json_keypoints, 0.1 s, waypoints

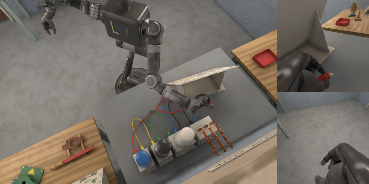R 278 -441 1209, 42 39 -82, 31 -91 -27, 16, tips 15 25 124, 15 69 126, 7 44 74, -10 40 66, -22 39 60. L 196 723 933, -13 53 -84, 99 15 -6, 3, tips 16 -35 124, 16 -62 125, 6 -45 63, -10 -43 56, -22 -41 51. Base. Camera 762 541 2089, -34 -24 -91, -45 89 -6
{"right": {"points": [227.8, -487.2, 1308.1, 272.2, -424.3, 1214.3, 283.2, -457.2, 1204.4], "thumb": [15.0, 25.2, 124.3], "index": [14.8, 68.9, 125.7], "middle": [6.7, 43.8, 74.3], "ring": [-10.1, 40.2, 65.9], "little": [-21.7, 39.3, 59.5]}, "left": {"points": [211.5, 659.6, 1033.5, 207.0, 724.8, 932.2, 184.3, 721.4, 933.6], "thumb": [15.8, -35.4, 123.6], "index": [15.7, -61.8, 124.8], "middle": [6.3, -45.1, 62.9], "ring": [-10.0, -43.1, 55.8], "little": [-21.7, -41.5, 51.0]}, "base": [0.0, 0.0, 0.000]}

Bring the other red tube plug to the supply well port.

{"right": {"points": [227.7, -487.7, 1308.1, 271.8, -424.8, 1214.2, 283.0, -458.1, 1204.2], "thumb": [15.0, 24.9, 124.6], "index": [14.7, 68.6, 125.7], "middle": [6.6, 43.9, 74.6], "little": [-21.5, 39.3, 59.6]}, "left": {"points": [214.6, 674.4, 1046.6, 212.1, 742.2, 947.2, 192.2, 742.1, 949.6], "thumb": [18.3, -52.7, 117.5], "index": [18.4, -44.6, 118.7], "middle": [6.3, -43.9, 63.2], "ring": [-10.4, -42.5, 55.9], "little": [-21.0, -40.6, 51.7]}, "base": [-0.1, -0.1, -0.001]}
